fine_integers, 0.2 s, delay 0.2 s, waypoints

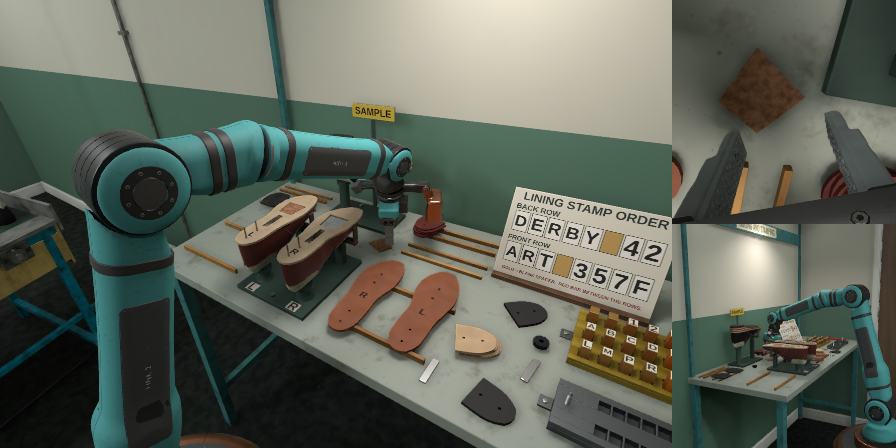R 728 -283 43, 18 3 -98, 97 19 18, 59. Camera -123 -499 611, 78 34 -52, 36 -93 -7
72751,-28281,4309,19174,23304,2051,5908

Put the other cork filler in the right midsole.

71316,-26106,5453,18211,25396,37,7572
